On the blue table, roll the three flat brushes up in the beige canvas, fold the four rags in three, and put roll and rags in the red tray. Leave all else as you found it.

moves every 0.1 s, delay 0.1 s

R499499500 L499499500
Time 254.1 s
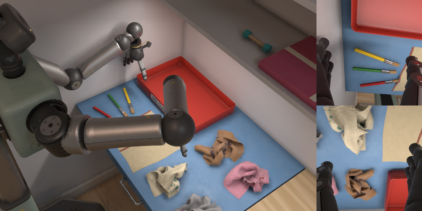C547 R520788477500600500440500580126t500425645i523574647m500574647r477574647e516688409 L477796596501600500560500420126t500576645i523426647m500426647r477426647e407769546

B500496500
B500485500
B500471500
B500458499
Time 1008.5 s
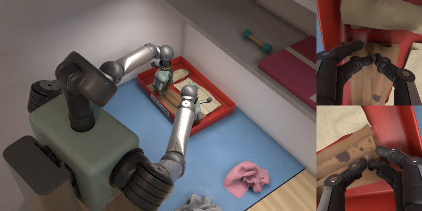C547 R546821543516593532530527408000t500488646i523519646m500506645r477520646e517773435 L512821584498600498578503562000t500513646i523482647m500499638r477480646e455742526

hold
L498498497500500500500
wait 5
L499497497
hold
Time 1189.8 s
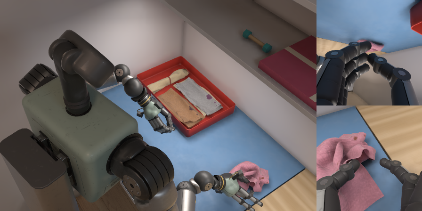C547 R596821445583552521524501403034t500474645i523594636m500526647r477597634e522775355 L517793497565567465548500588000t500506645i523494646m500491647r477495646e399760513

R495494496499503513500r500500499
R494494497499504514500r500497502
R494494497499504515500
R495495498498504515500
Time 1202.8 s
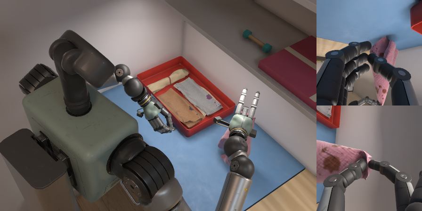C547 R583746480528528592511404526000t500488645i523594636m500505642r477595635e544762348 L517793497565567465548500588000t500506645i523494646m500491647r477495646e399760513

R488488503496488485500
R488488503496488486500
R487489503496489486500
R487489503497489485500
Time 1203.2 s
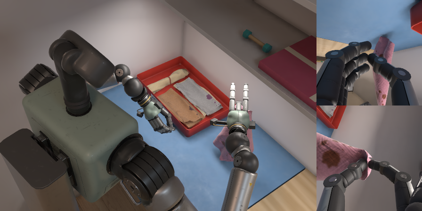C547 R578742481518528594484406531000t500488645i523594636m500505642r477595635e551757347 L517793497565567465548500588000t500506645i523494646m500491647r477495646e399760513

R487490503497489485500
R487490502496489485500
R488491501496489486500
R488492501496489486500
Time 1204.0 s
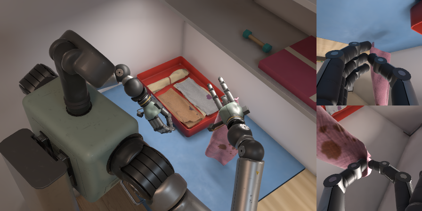C547 R567735483498531595436426523000t500488645i523594636m500505642r477595635e560747348 L517793497565567465548500588000t500506645i523494646m500491647r477495646e399760513

R486494499500488486500
R486494499499487486500
R486495499499487486500
R487495498499488486500
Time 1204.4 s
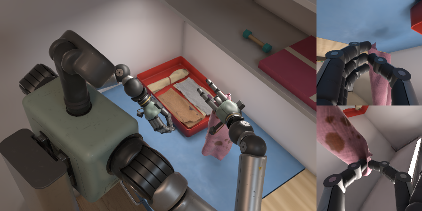C547 R561733483487533593419442509000t500488645i523594636m500505642r477595635e564743349 L517793497565567465548500588000t500506645i523494646m500491647r477495646e399760513

R488495498500488486500m500492496
R489496497500487486500
R490496495499487487500
R491497494499487487500
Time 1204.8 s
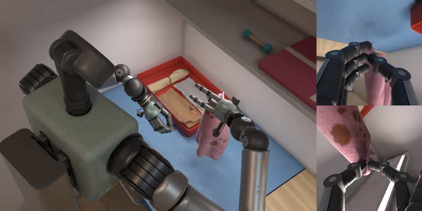C547 R557732481477537590409460493000t500487645i523594636m500505642r477595635e567739350 L517793497565567465548500588000t500506645i523494646m500491647r477495646e399760513

R492497495500486487500
R493497495500486487500
R493496495500486487500
R493497495500487487500
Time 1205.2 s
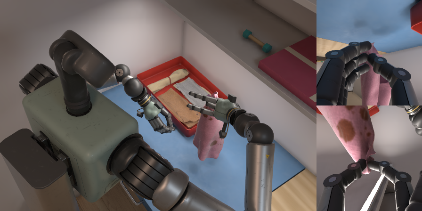C547 R554731479467542584406479473000t500487645i523594636m500505642r477595635e571734352 L517793497565567465548500588000t500506645i523494646m500491647r477495646e399760513

R493497496500487487500
R493498496500487488500
R494498496500489490500
R495498497500492493500
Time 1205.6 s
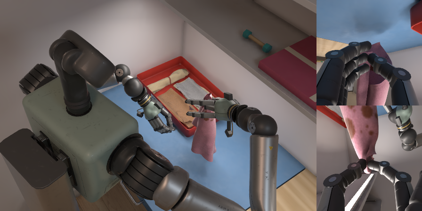C547 R551731477460549578410496456000t500487646i523594636m500505642r477595635e574730355 L517793497565567465548500588000t500506645i523494646m500491647r477495646e399760513

R497499498500496496500
hold
hold
hold
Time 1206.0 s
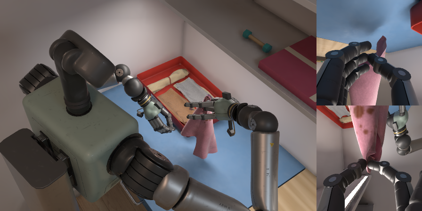C547 R551731477459550576412499453000t500487646i523594636m500505642r477595635e575729356 L517793497565567465548500588000t500506645i523494646m500491647r477495646e399760513

hold
hold
hold
hold
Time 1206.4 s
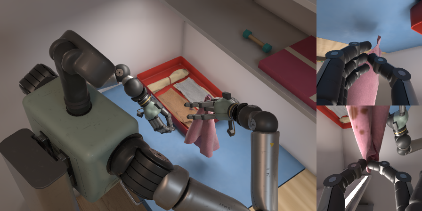C547 R551731477459550576412499453000t500487646i523594636m500505642r477595635e575729356 L517793497565567465548500588000t500506645i523494646m500491647r477495646e399760513

hold
hold
hold
hold
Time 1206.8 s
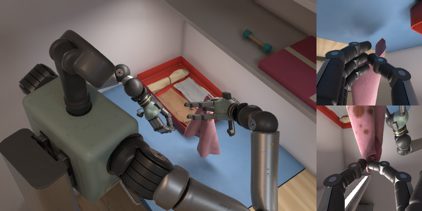C547 R551731477459550576412499453000t500487646i523594636m500505642r477595635e575729356 L517793497565567465548500588000t500506645i523494646m500491647r477495646e399760513

hold
hold
hold
hold
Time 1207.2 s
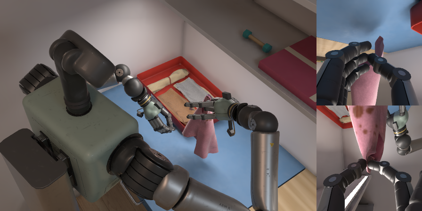C547 R551731477459550576412499453000t500487646i523594636m500505642r477595635e575729356 L517793497565567465548500588000t500506645i523494646m500491647r477495646e399760513

hold
hold
hold
Ri500496502r500496503
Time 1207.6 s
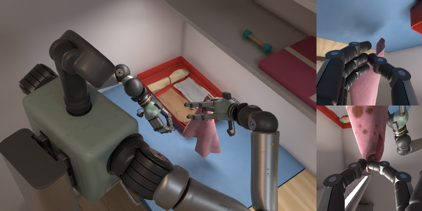C547 R551731477459550576412499453000t500487646i523594636m500505642r477595635e575729356 L517793497565567465548500588000t500506645i523494646m500491647r477495646e399760513

Ri500491506r500491506
hold
Ri500491505r500491505
Ri500491505r500491505
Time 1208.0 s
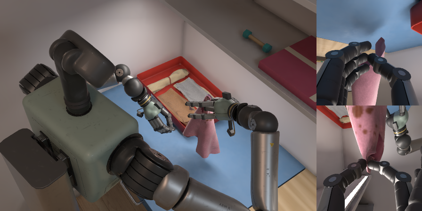C547 R551731477459550576412499453000t500487646i523585642m500505642r477586641e575729356 L517793497565567465548500588000t500506645i523494646m500491647r477495646e399760513

Ri500491505r500491505
Ri500491504r500491504
Ri500491504r500491504
Ri500491504r500491504
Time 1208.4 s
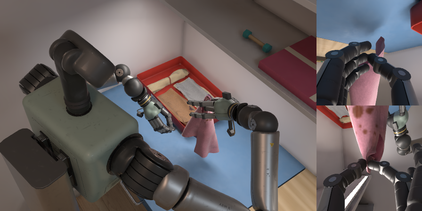C547 R551731477459550576412499453000t500487646i523574647m500505642r477575646e575729356 L517793497565567465548500588000t500506645i523494646m500491647r477495646e399760513

Ri500492503r500490504
hold
hold
Ri500498501 Lm500503499
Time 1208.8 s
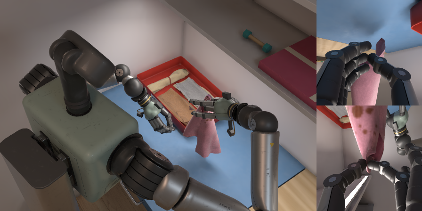C547 R551731477459550576412499453000t500487646i523567650m500505642r477566650e575729356 L517793497565567465548500588000t500506645i523494646m500491647r477495646e399760513

Ri500498500r500498500 Lt500505500i500493501m500495500r500492501
Lt500523502i500477502m500484501r500478502
Rr500498500 Lt500534501i500468501m500470500r500472501
Ri500497500r500497500 Lt500533500i500475500m500476500r500471500
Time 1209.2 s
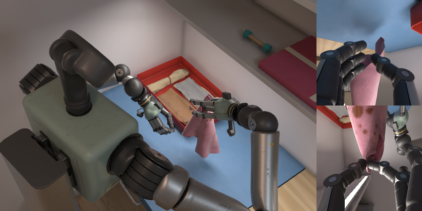C547 R551731477459550576412499453000t500487646i523565650m500505642r477563650e575729356 L517793497565567465548500588028t500522647i523475648m500477648r477477648e399760513

Li500482499m500480499r500480499
Ri500496500r500497500 Lt500512498
Ri500496500r500497500
Ri500496500r500497500
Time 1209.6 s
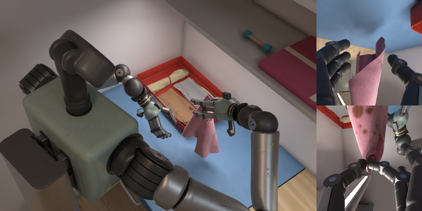C547 R551731477459550576412499453000t500487646i523560650m500505642r477559650e575729356 L517793497565567465548500588068t500543645i523458647m500458647r477458647e399760513

Ri500496500r500497500
Ri500496500r500497500
Ri500496500r500497500
Ri500496500r500497500
Ri500496500r500497500
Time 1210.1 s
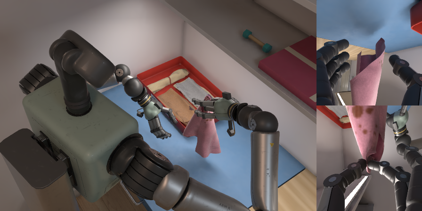C547 R551731477459550576412499453000t500487646i523554650m500505642r477555650e575729356 L517793497565567465548500588070t500545645i523458647m500457647r477457647e399760513

Ri500496500r500497500
Ri500496500r500497500
Rr500497500
Ri500497500r500497500
hold
Rr500498500
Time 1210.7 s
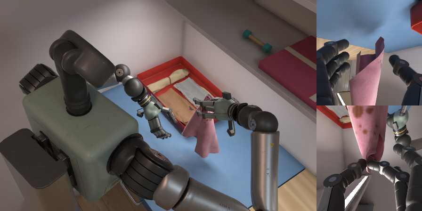C547 R551731477459550576412499453000t500487646i523548650m500505642r477550650e575729356 L517793497565567465548500588070t500545645i523458647m500457647r477457647e399760513

Ri500498499r500498499
hold
Ri500498499r500498499
Ri500497499r500497499
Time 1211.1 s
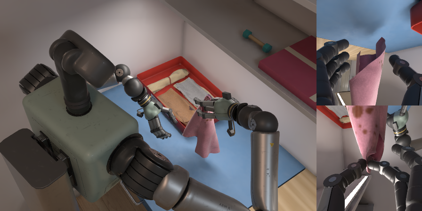C547 R551731477459550576412499453000t500487646i523546649m500505642r477548650e575729356 L517793497565567465548500588070t500545645i523458647m500457647r477457647e399760513

Rr500497499
Ri500497499r500497499
Ri500497499r500496499
Ri500497499r500496499
Ri500497499r500496499
Ri500497499r500497499
Rr500497499
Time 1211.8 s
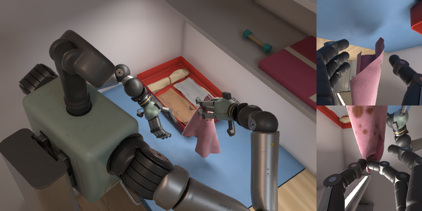C547 R551731477459550576412499453000t500487646i523538647m500505642r477538647e575729356 L517793497565567465548500588070t500545645i523458647m500457647r477457647e399760513

hold
hold
hold
hold
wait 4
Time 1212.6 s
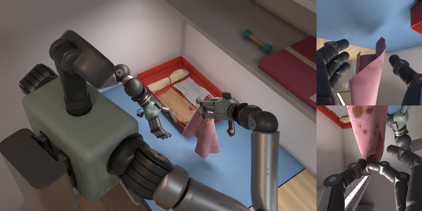C547 R551731477459550576412499453000t500487646i523538647m500505642r477538647e575729356 L517793497565567465548500588070t500545645i523458647m500457647r477457647e399760513

hold
R499499499
R502499496501500500500
R506500492502500500500
R511501487503501501500
R515502483503501501500
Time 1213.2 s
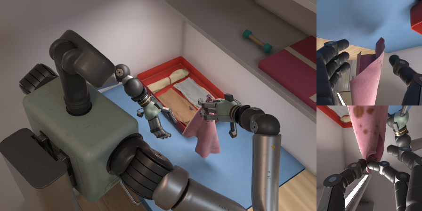C547 R554731474459548578411500453000t500487646i523538647m500505642r477538647e573728351 L517793497565567464548500588070t500545645i523458647m500457647r477457647e399760513

R516503481503500501500
R516503482504500501500
R516503483504501502500
R516503483503501502500
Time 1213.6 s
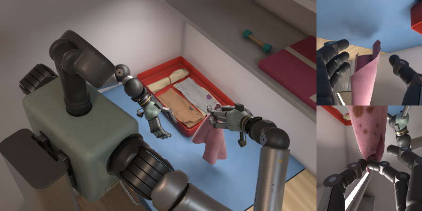C547 R562732466458543580411500454000t500487646i523538647m500505642r477538647e570726340 L517793497565567465548500588070t500545645i523458647m500457647r477457647e399760513

R516504482503501501500
R516504482503501501500
R515504482503501501500
R515504483503501501500
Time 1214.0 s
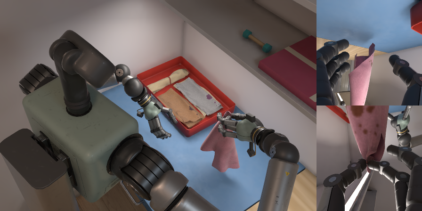C547 R570734459459538583410500456000t500487646i523538647m500505642r477538647e566723332 L517793497565567464548500588070t500545645i523458647m500457647r477457647e399760513

R515504483e494499491
R516504483501501500500
R515504483501501500500
R514505483501501500500
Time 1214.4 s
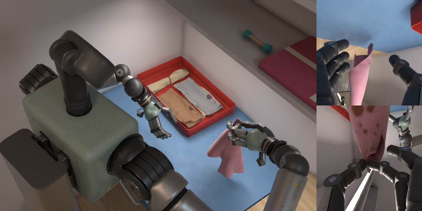C547 R577736452460536584410500457000t500487646i523538647m500505642r477538647e563722327 L517793497565567465548500588070t500545645i523458647m500457647r477457647e399760513

R515505483501501500500
R514505483501501500500
R511504486
R508503490500501501500
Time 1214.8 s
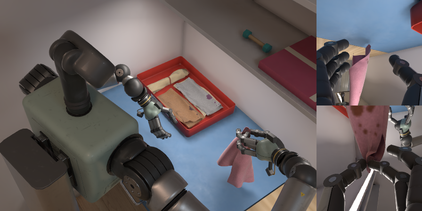C547 R584739445461534585409501458000t500487646i523538647m500505642r477538647e562721325 L517793497565567465548500588070t500545645i523458647m500457647r477457647e399760513

hold
hold
R498499500500500499500
hold
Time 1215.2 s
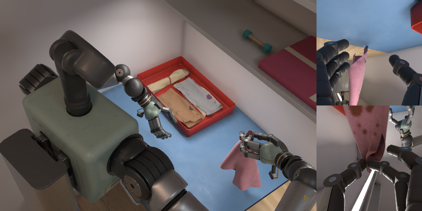C547 R586740444461534586409500459000t500487646i523538647m500505642r477538647e561721324 L517793497565567465548500588070t500545645i523458647m500457647r477457647e399760513

hold
hold
hold
R497498500
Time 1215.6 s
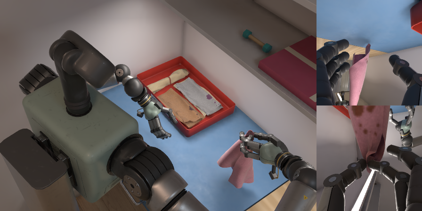C547 R586740444461534586409500459000t500487646i523538647m500505642r477538647e561721324 L517793497565567465548500588070t500545645i523458647m500457647r477457647e399760513

hold
R497499500
hold
hold
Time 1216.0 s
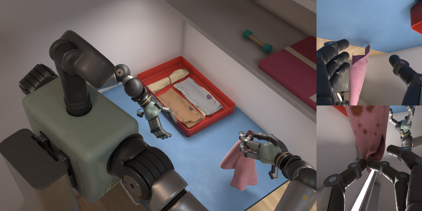C547 R585739444461534586409500459000t500487646i523538647m500505642r477538647e561721324 L517793497565567465548500588070t500545645i523458647m500457647r477457647e399760513

hold
R496502501 L498501500
R494505504499499500500 L497502500500499499500
R492509506 L495504500
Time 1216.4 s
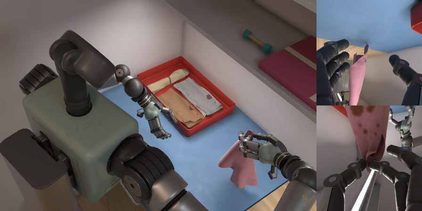C547 R584741445461535585409500458000t500487646i523538647m500505642r477538647e562721325 L517793497566567465547500588070t500545645i523458647m500457647r477457647e398761513

R491510508499500499500 L494505500500498499500
R490512509499500499500 L495505500
R490512509498499499500 L495505500499499499500
R489512509 L495505500499498499500
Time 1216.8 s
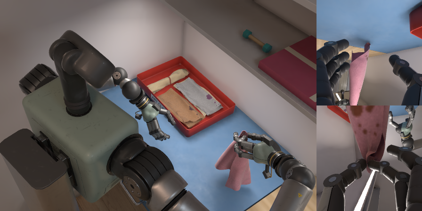C547 R581746448460537584410500457000t500487646i523538647m500505642r477538647e562723326 L515796497567566466546500589070t500545645i523458647m500457647r477457647e395761511

R490512509499499499500 L495506500
R489512508499499499500 L495506500500498499500
R490512508498499499500 L495505500
R489513508 L494505499500499499500
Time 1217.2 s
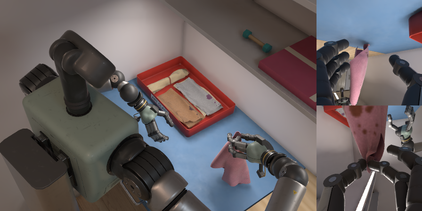C547 R577752452459539583410500456000t500487646i523538647m500505642r477538647e563725329 L513799497568565467543500590070t500545645i523458647m500457647r477457647e391762509

R490512509498500500500 L495505500500498499500
R489512509 L495505499
R490512508499500499500 L496505499499499500500
R490513508499500499500 L496505499499499499500
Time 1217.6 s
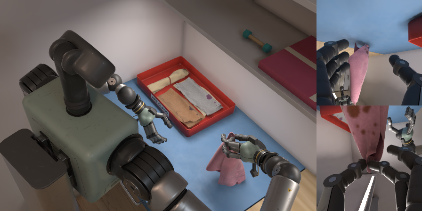C547 R573758456459541582410500456000t500487646i523538647m500505642r477538647e563729331 L512801497570565468541500591070t500545645i523458647m500457647r477457647e389763507

R489513508498500499500 L496506498500498499500
R489514508 L496506498
R489515508499500499500 L495505498500499500500
R489515508499500499500 L496505499500499499500
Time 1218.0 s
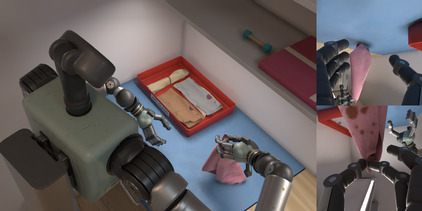C547 R568765460460543581410500455000t500487646i523538647m500505642r477538647e562733334 L511804496571564470539500592070t500545645i523458647m500457647r477457647e386763505

R490513508498500499500 L496505499500499499500
R489512508 L496505499500499499500
R489511508499500499500 L496505499499498499500
R488510509499500499500 L496505499
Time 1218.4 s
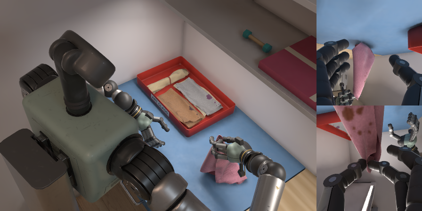C547 R564771464460545580411500455000t500487646i523538647m500505642r477538647e562737337 L509806496572563471537500593070t500545645i523458647m500457647r477457647e384764503

R488508509498500499500 L496504499500499500500
R488506509 L497504499500499500500
R488505510 L497504499500499499500
R488504510 L497503499500499499500
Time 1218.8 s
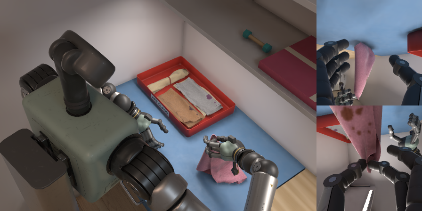C547 R559774468460547579411500455000t500487646i523538647m500505642r477538647e561741340 L508808495573562472536500593070t500545645i523458647m500457647r477457647e382764501

R487502510499500499500 L496503499
R486502511 L497503499500499500500
R486502511 L497504499
R486503511 L497503499500499500500
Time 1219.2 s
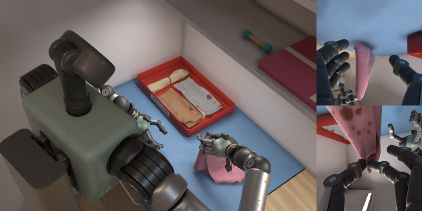C547 R554776473461548578411500455000t500487646i523538647m500505642r477538647e561744344 L508810495573562473535500594070t500545645i523458647m500457647r477457647e381764500

R486502511499500500500 L497503499
R485501512 L497503499500499499500
R485501512 L497503499
R485501512 L497502500500499500500
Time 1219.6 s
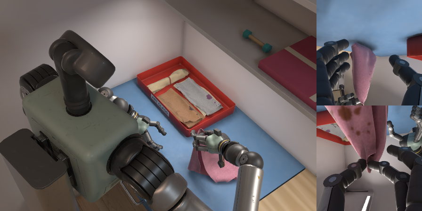C547 R548777478460549578411499455000t500487646i523538647m500505642r477538647e560748349 L507812495574562473534500594070t500545645i523458647m500457647r477457647e379765499

R485501512499500499500 L498502500500499500500
R485500513 L498502499
R485500512 L498502499500499499500
R487500510 L497501500
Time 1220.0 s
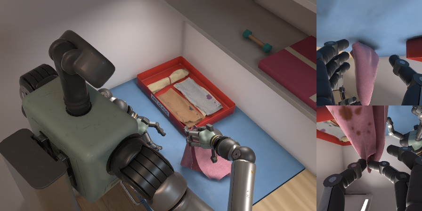C547 R541777484461550577411500455000t500487646i523538647m500505642r477538647e559751354 L506813495575561474532500595070t500545645i523458647m500457647r477457647e379765498

R490499507 L498500499
R494499503
hold
hold
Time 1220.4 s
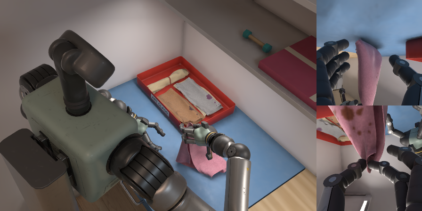C547 R539777486461550577411500455000t500487646i523538647m500505642r477538647e559753356 L506813495575561475532500595070t500545645i523458647m500457647r477457647e378765497

hold
hold
R500499499
R501499499
